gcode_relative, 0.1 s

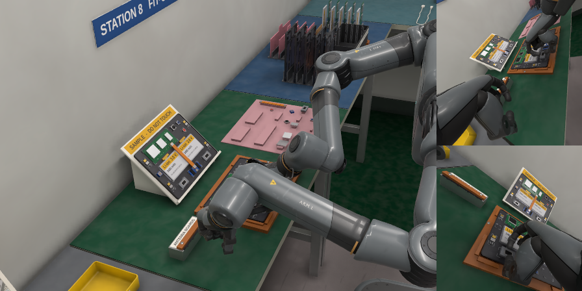R 465 206 26, 1 0 -100, 96 -27 1, 4, tips 17 31 108, 25 59 110, 6 45 63, -13 42 57. L 501 428 76, 0 -1 -100, -70 71 0, 9, tips 17 -28 107, 26 -64 109, 6 -44 74, -13 -40 66. Base. Camera 184 1219 869, 31 -79 -53, -94 -34 -5

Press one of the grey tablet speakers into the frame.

T1 G91 G1 X0.0 Y0.0 Z-2.2 A0.0 B0.0 C0.0 S0.0
T1 M100 (thumb) 0.5 2.5 -1.5
T1 M100 (index) 0.0 -2.0 -2.0
T2 G91 G1 X0.0 Y0.0 Z0.0 A0.0 B0.0 C0.0 S9.7
